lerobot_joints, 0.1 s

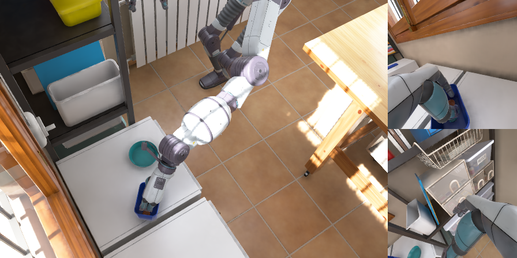R joints 143 27 -114 141 -136 80 14, 579 76 358, 43 68 -59, 68 -68 -29, 119, tips 21 -14 152, 30 130 154, 6 130 155. L joints 76 40 -22 46 27 -48 48, 950 684 70, 29 -14 -95, -63 -77 -8, 15, tips 22 -34 153, 23 -82 155, 9 -55 91. Torso joints 425. Camera 1125 1144 1445, -31 -39 -86, -84 54 6
{"right_j1.pos": 142.6, "right_j2.pos": 26.7, "right_j3.pos": -114.0, "right_j4.pos": 140.6, "right_j5.pos": -135.7, "right_j6.pos": 80.2, "right_j7.pos": 14.4, "right_grip.pos": 100, "right_thumb_x.pos": 21.3, "right_thumb_y.pos": -13.5, "right_thumb_z.pos": 151.9, "right_index_x.pos": 30.0, "right_index_y.pos": 129.5, "right_index_z.pos": 153.6, "right_middle_x.pos": 5.7, "right_middle_y.pos": 130.2, "right_middle_z.pos": 154.5, "left_j1.pos": 75.8, "left_j2.pos": 39.8, "left_j3.pos": -21.6, "left_j4.pos": 45.6, "left_j5.pos": 27.4, "left_j6.pos": -47.8, "left_j7.pos": 47.6, "left_grip.pos": 12, "left_thumb_x.pos": 21.7, "left_thumb_y.pos": -33.5, "left_thumb_z.pos": 153.5, "left_index_x.pos": 23.3, "left_index_y.pos": -82.3, "left_index_z.pos": 154.9, "left_middle_x.pos": 8.9, "left_middle_y.pos": -54.9, "left_middle_z.pos": 90.7, "t1.pos": 424.8}

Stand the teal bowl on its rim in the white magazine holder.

{"right_j1.pos": 142.8, "right_j2.pos": 26.7, "right_j3.pos": -113.9, "right_j4.pos": 140.6, "right_j5.pos": -135.5, "right_j6.pos": 80.3, "right_j7.pos": 14.3, "right_grip.pos": 100, "right_thumb_x.pos": 21.2, "right_thumb_y.pos": -13.5, "right_thumb_z.pos": 151.9, "right_index_x.pos": 30.0, "right_index_y.pos": 129.5, "right_index_z.pos": 153.6, "right_middle_x.pos": 5.7, "right_middle_y.pos": 130.2, "right_middle_z.pos": 154.5, "left_j1.pos": 75.9, "left_j2.pos": 42.3, "left_j3.pos": -22.3, "left_j4.pos": 50.5, "left_j5.pos": 29.9, "left_j6.pos": -51.3, "left_j7.pos": 48.1, "left_grip.pos": 12, "left_thumb_x.pos": 21.8, "left_thumb_y.pos": -33.1, "left_thumb_z.pos": 153.5, "left_index_x.pos": 23.4, "left_index_y.pos": -82.2, "left_index_z.pos": 154.9, "left_middle_x.pos": 8.9, "left_middle_y.pos": -54.9, "left_middle_z.pos": 91.8, "t1.pos": 423.8}
